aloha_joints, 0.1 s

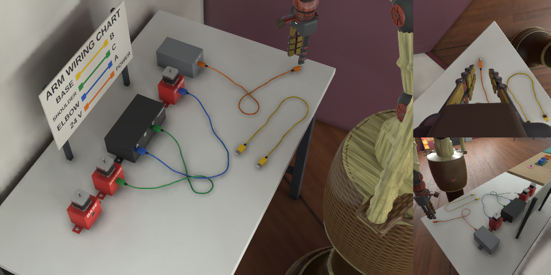R joints 22 33 36 81 0 30 86, 582 -217 904, 0 0 -100, -95 30 0, 36. Torso joints 359. Base. Camera -297 932 2338, 46 -39 -80, -66 -75 -1
[0.376, 0.571, 0.625, 1.419, -0.002, 0.523, 1.504, 0.27, 0.359, 0.000, 0.000, 0.000]

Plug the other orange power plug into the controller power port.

[0.370, 0.621, 0.630, 1.386, -0.002, 0.503, 1.519, 0.23, 0.359, 0.000, 0.000, 0.000]
